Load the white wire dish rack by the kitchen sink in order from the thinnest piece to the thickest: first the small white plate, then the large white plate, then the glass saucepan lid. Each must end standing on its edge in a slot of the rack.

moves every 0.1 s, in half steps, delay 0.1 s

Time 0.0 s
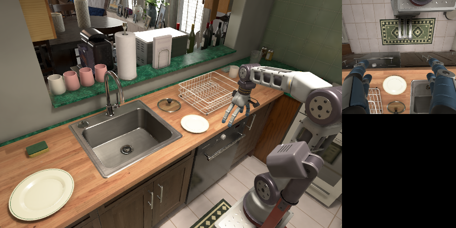C536 R591658469499600500424500435126t518426647i518574647m482574647r482426647e622576381

hold
R499504504499502501500t500504500i500496500m500496500r500504500
R497508511497504503500t500507500i500493500m500493500r500507500
R495518526494510506500t500510500i500490500m500490500r500510500
R493528543493516510500t500510500i500490500m500490500r500510500
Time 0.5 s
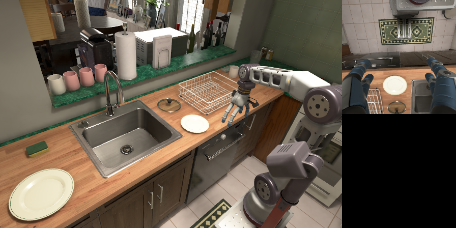C536 R591659471498600499422498437120t518432647i518568647m482568647r482432647e621576383

R490540557492520514500t500509500i500490500m500490500r500510500
R489548567490524516500t500507500i500489500m500489500r500511500
R486552572489528517500t500505500i500489500m500489500r500511500
R486552575491530519500t500505500i500489500m500489500r500511500
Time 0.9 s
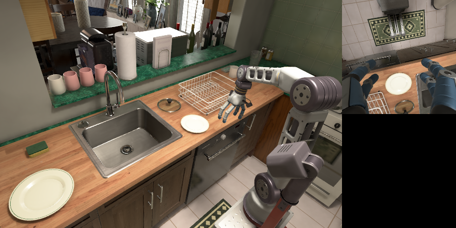C536 R588668484487599493414485451096t518443647i518555647m482555647r482445647e618577398

R488552574492528520500t500506500i500489500m500489500r500511500
R486552572493528521500t500507500i500489500m500489500r500511500
R486552572495528520500t500508500i500489500m500489500r500511500
R488552574496528521500t500509500i500489500m500489500r500511500
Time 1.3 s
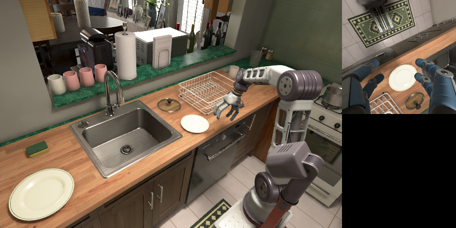C536 R585679500470595491409469472076t518450647i518542647m482542647r482458647e616581418

R486554572496528521500t500509500i500488500m500488500r500512500
R486552572498528523500t500509500i500488500m500488500r500512500
R486552570499528521500t500509500i500488500m500488500r500512500
R487552565500528520500t500510500i500494500m500494500r500506500
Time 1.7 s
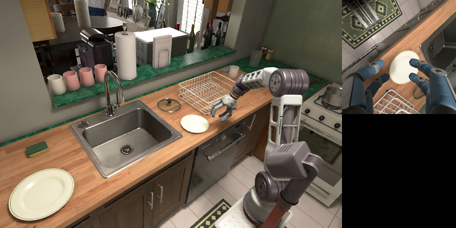C536 R581691516454589496412454492052t518461647i518529647m482529647r482471647e617588435

R484552557500522517500t500510500i500495500m500495500r500505500
R483552544500518514500t500511500
R482550530502512510500t500504499i500493498m500493498r500507498
R483542515502506504500t500513496i500480493m500480493r500520493
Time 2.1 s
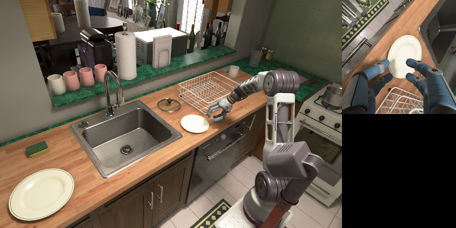C536 R577702528444583503418444506033t518474647i518523647m482523647r482477647e617595447

R487532505t500503500i500500499m500500499r500500499
R492520500t500505499i500496499m500496499r500504499
R494510500t500497501i500510503m500510503r500490503
Rt500499501
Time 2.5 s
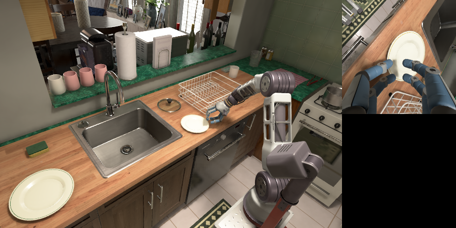C536 R575708529443582505418443507019t518480646i518515645m482515645r482485645e616599452

Rt500498501r500494502
Ri500503501m500503501
hold
R500504500r500499500
R500508500
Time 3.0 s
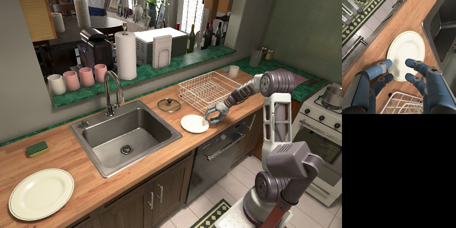C536 R575708529443582505418443507027t518478647i518522647m482522647r482479647e616599452

R501516501
R501526501
R500534503
R500534503501500501500
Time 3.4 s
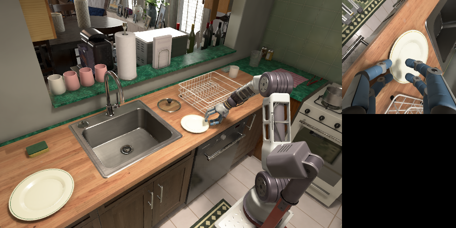C536 R575713529443582505418443507028t518478647i518522647m482522647r482478647e616600454

R497530503
R494524503
R487516502
R484508502
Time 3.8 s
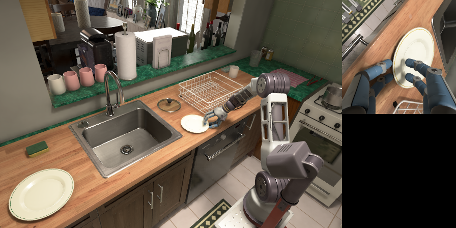C536 R574719530443582505418442507028t518478647i518522647m482522647r482478647e616603457

R484504502
R490502502
R494502500
R497502500
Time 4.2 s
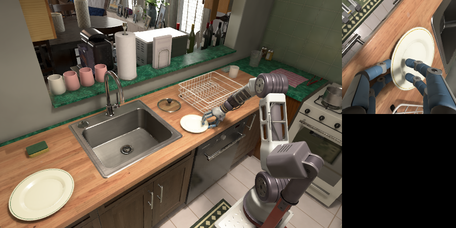C536 R572719530443582505418443507027t518479646i518522647m482522647r482478647e614604458

hold
Rt500499501
hold
Rt500498501
Rt500499500i500496500m500496500r500504500
Ri500495500m500495500r500505500
Ri500495500m500495500
Ri500495500m500495500r500502500
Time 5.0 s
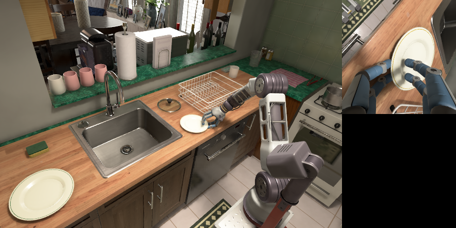C536 R571719530443582505418443507024t518479646i518519647m482519647r482480647e614604458

Ri500495500m500495500r500499500
Ri500495500m500495500r500499500
Ri500495500m500495500
Ri500495500m500495500
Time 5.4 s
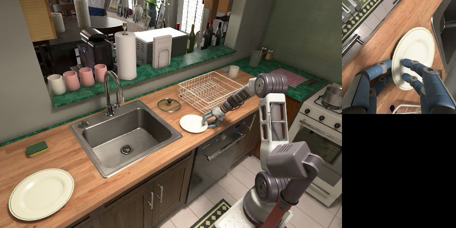C536 R571720530443582505418443507018t518479646i518514647m482514647r482481647e614604458

Ri500495500m500495500
Ri500495500m500495500
Ri500495500m500495500
Rt500511497i500484492m500484492r500518493
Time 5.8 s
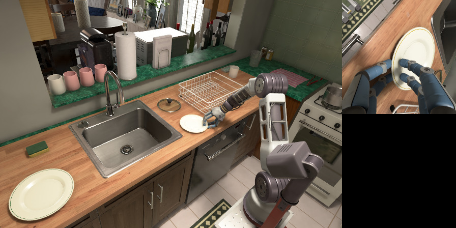C536 R571720530443582505418443507013t518479646i518508647m482508647r482480647e614604458

Rt500522491i500471481m500471481r500534483
Rt500523490i500471479m500470479r500534482
Rr500534481
Rt500523489i500473482r500535480
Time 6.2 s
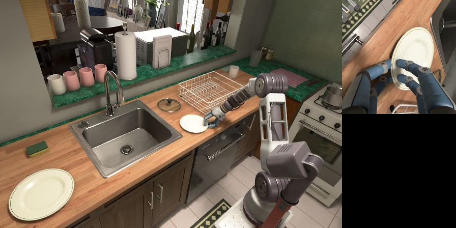C536 R571719530442581505419442507005t518481646i518502644m482503644r482483646e614604458

Rt500525488i500475484r500537479
Rt500526487m500474484r500538477
Rt500527486i500476486r500540476
R500500500t500528485i500476485r500541474
R500494500t500529485i500475485m500474484r500542473
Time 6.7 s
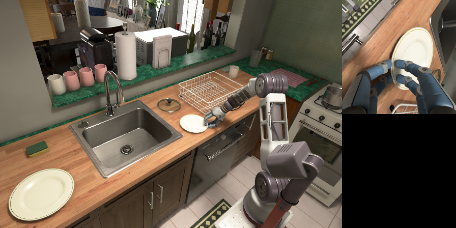C536 R571719530441581505420441507002t519481646i518499641m482500642r482483647e614604458

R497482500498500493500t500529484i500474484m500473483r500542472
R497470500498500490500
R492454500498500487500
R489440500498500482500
